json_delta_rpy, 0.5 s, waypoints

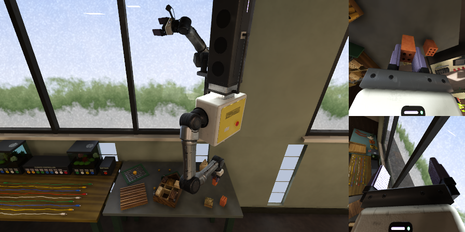R 400 175 1212, 90 44 -1, 36 -72 59, 94. L -32 -1 152, 0 0 -100, -99 -10 0, 28. Base. Camera -566 891 1189, 67 -59 -44, -66 -75 0

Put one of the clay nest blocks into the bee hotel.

{"right": {"position": {"x": 0.1, "y": 0.0, "z": 0.1}}, "left": {"position": {"x": 131.4, "y": 139.9, "z": 17.0}, "rotation": {"roll": 0.1, "pitch": -0.3, "yaw": 10.3}, "grip": 0.00}}
